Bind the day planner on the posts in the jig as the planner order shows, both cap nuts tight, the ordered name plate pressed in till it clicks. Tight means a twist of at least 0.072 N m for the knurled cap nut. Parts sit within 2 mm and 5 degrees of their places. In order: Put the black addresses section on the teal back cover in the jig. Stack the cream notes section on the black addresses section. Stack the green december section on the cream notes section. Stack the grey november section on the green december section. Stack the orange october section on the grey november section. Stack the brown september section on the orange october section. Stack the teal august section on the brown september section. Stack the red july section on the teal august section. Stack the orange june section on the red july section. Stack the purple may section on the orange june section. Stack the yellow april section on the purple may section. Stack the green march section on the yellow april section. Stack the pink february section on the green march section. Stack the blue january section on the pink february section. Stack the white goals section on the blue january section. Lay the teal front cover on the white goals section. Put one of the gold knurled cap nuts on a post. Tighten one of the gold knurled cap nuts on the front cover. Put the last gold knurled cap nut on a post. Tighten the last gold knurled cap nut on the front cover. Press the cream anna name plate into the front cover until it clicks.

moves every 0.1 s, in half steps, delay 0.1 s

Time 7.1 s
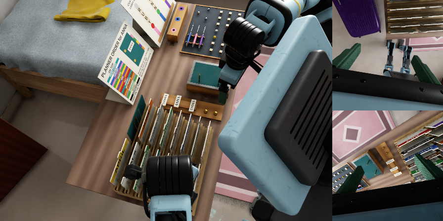C563 R533680358500600500446500416110e592642404 L491665275500600499554500584110e498621199

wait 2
B500500502
B500501503
B500502505
B500502507
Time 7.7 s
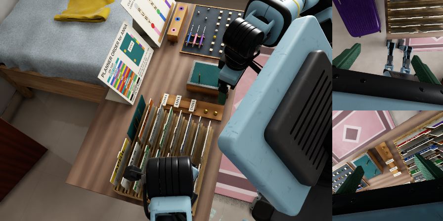C563 R533680358500600500446500416110e591642404 L491665274500600499553500585110e498621199

B500502508
B500503509
B500503511
B499503513
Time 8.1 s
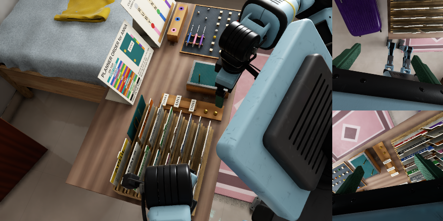C563 R530680355500600500449500414110e587642403 L490665270500600499551500586110e499621196

B499504514
B500504514
B500505515
B500505516
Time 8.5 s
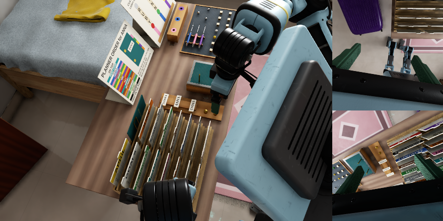C563 R526680351500600500452500412110e582642401 L490665264500600499548500588110e502621190

B500505517
B500505517
B499505518
B499505518
